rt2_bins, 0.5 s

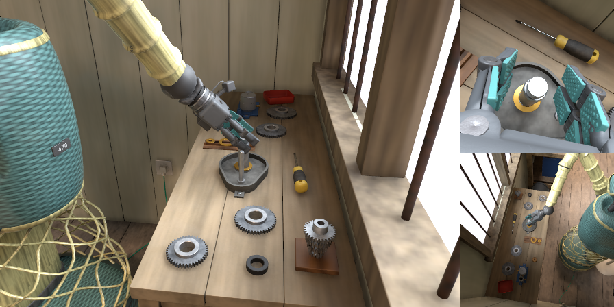R 634 184 101, 64 32 -70, 44 -90 0, 59. Camera 856 -630 521, -27 83 -49, 95 31 0

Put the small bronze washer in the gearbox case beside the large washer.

0 93 156 161 128 130 133 164
